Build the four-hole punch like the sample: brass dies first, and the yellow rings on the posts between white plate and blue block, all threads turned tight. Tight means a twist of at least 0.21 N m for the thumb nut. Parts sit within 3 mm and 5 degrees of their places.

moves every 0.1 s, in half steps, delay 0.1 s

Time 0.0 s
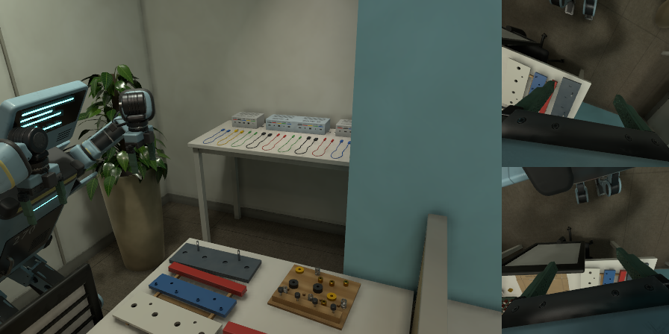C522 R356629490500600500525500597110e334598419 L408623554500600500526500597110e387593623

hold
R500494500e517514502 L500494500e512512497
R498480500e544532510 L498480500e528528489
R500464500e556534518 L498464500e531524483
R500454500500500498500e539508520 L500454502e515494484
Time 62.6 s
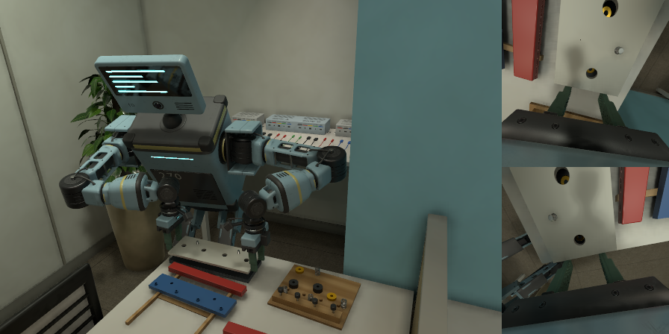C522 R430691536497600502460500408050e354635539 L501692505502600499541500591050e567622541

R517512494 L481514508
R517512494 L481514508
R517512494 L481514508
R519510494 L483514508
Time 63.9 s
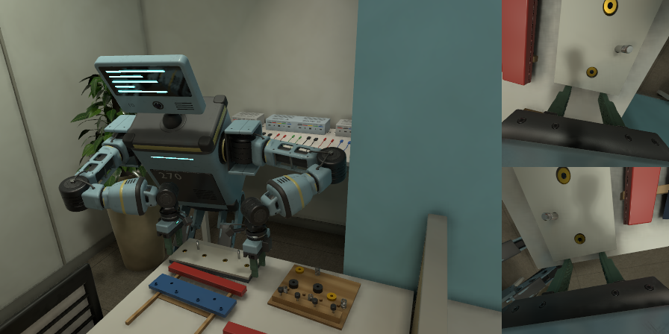C522 R430696537500600500461500408050e352638540 L502697505500600500541500591050e567623542

R500478500 L500476500
R494458499 L506456501
R463460498 L537456508
R429470494e428472519 L570464517
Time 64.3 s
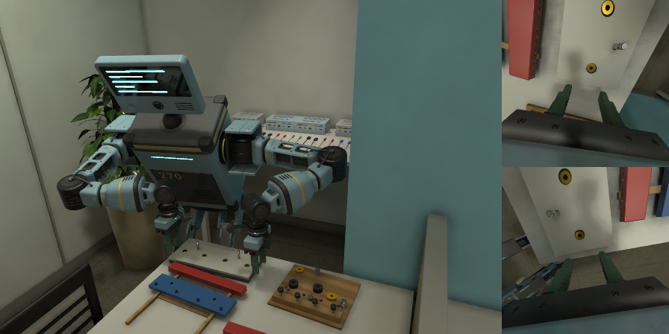C522 R429691537500600500461500408050e351635540 L503692505500600500541500591050e568622543

R406474493 L590464524
R398472493 L598460531
R396470494 L595458537e527506605
R396472494 L591458547e520510604
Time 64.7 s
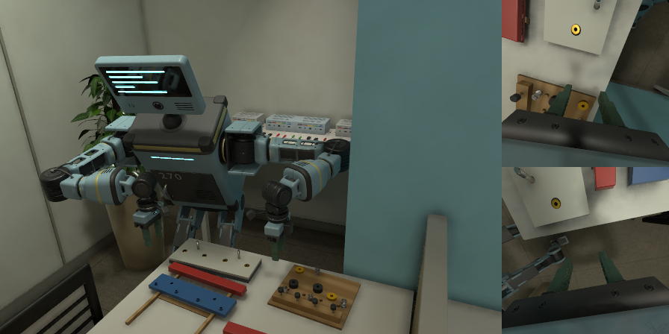C522 R410685536500600500461500408050e333630547 L521684509499600500541500591050e576621563

R395472492 L583458557e510514606
R395470492 L577458564e502516604
R396474494 L569458574502500500500e495516604
R396472494 L560458582
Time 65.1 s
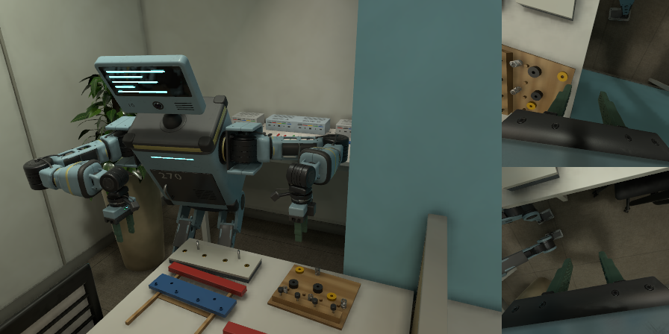C522 R387678534500600500461500408050e314625561 L540674521500600499541501591050e578625587

R395472492 L550460589e477472614
R397472491 L542460593e469460612
R398472493 L532458595
R395472492 L526462593
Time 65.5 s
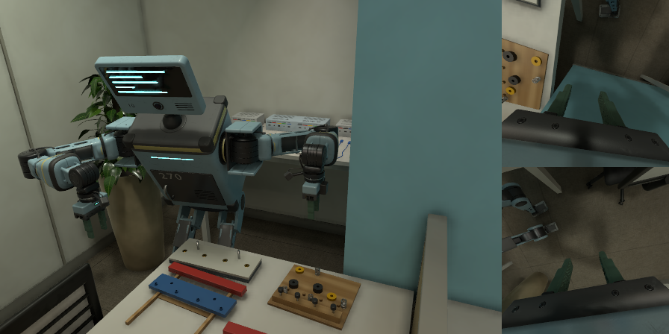C522 R364672532500600500461500408050e301622578 L551665540500600500541500591050e574621612

R395474492 L517474574
R395472492 L511482549
R395472492 L505492523e486506520
R397472491 L502498508
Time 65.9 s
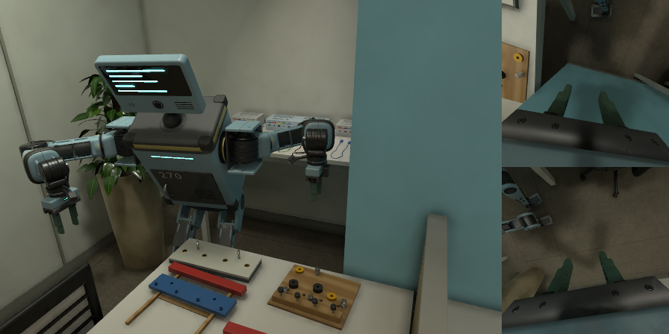C522 R340666531500600500461500408050e295620593 L556659556500600499541500591050e565621630

R399472491
R404474492e494486526
R423478495
R448486496
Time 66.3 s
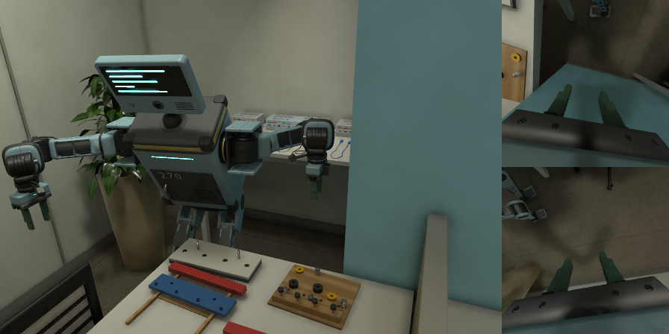C522 R318660529500600500461500408050e292618601 L556659557500600500541500591050e564622631

R475494498
R494498499
R500500500
hold
